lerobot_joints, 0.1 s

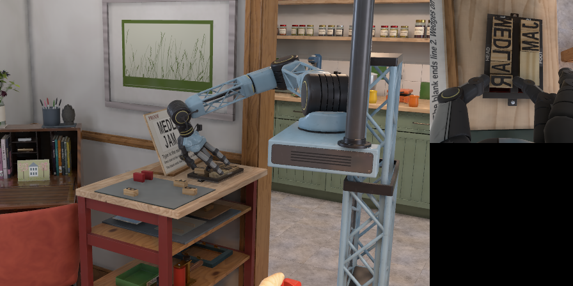R joints 67 85 70 104 74 -93 48, 628 -350 45, -14 -46 -88, -98 18 6, 47, tips 0 -37 175, 30 116 163, 0 34 178, -30 116 164. Torso joints 639. Base. Camera -229 1670 616, 36 -91 -21, -93 -37 1
{"j1.pos": 67.0, "j2.pos": 84.6, "j3.pos": 70.3, "j4.pos": 104.2, "j5.pos": 73.7, "j6.pos": -93.3, "j7.pos": 48.2, "grip.pos": 31, "thumb_x.pos": 0.0, "thumb_y.pos": -36.6, "thumb_z.pos": 175.5, "index_x.pos": 30.3, "index_y.pos": 116.4, "index_z.pos": 163.5, "middle_x.pos": 0.0, "middle_y.pos": 34.1, "middle_z.pos": 178.3, "ring_x.pos": -30.3, "ring_y.pos": 115.6, "ring_z.pos": 164.4, "t1.pos": 639.4, "forward.pos": 0.0, "left.pos": 0.0, "turn_left.pos": 0.0}

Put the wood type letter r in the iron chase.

{"j1.pos": 66.9, "j2.pos": 84.7, "j3.pos": 70.2, "j4.pos": 104.0, "j5.pos": 73.5, "j6.pos": -93.1, "j7.pos": 48.1, "grip.pos": 29, "thumb_x.pos": 0.0, "thumb_y.pos": -35.7, "thumb_z.pos": 175.8, "index_x.pos": 30.3, "index_y.pos": 116.1, "index_z.pos": 163.7, "middle_x.pos": 0.0, "middle_y.pos": 31.5, "middle_z.pos": 178.1, "ring_x.pos": -30.3, "ring_y.pos": 115.5, "ring_z.pos": 164.5, "t1.pos": 639.4, "forward.pos": -0.1, "left.pos": 0.0, "turn_left.pos": 0.0}
